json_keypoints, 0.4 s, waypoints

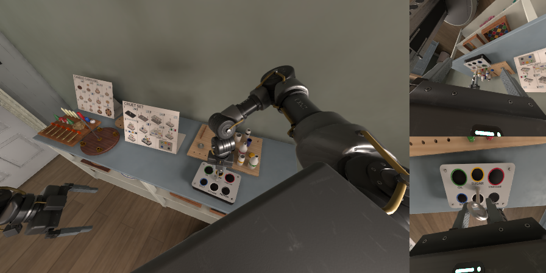R 376 -242 184, 0 0 -100, -61 -79 0, 37. L 389 249 320, -7 -57 -82, 99 -13 0, 110. Base. Camera 119 -35 814, 58 -29 -76, -45 -89 0
{"right": {"points": [376.3, -242.3, 303.6, 393.6, -219.8, 183.7, 359.2, -264.9, 183.6]}, "left": {"points": [397.2, 317.5, 417.7, 453.1, 240.6, 319.8, 324.2, 257.4, 319.3]}, "base": [0.0, 0.0, 0.000]}

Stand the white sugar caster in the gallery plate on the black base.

{"right": {"points": [378.2, -246.7, 364.9, 395.6, -224.2, 244.9, 360.5, -268.8, 244.8]}, "left": {"points": [397.5, 317.8, 417.4, 453.3, 240.8, 319.6, 324.4, 257.8, 319.1]}}
